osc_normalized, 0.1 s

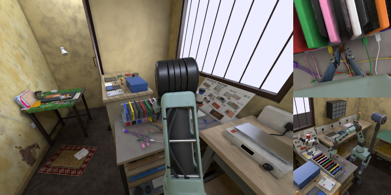R 558 -161 871, 30 0 -95, 0 -100 0, 15. Base. Camera 3 107 1391, 84 -27 -48, -31 -95 0

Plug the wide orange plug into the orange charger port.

[-0.094, -0.009, -0.006, 0.008, 0.047, -0.001, 1.00, 0.000, 0.000, 0.000]
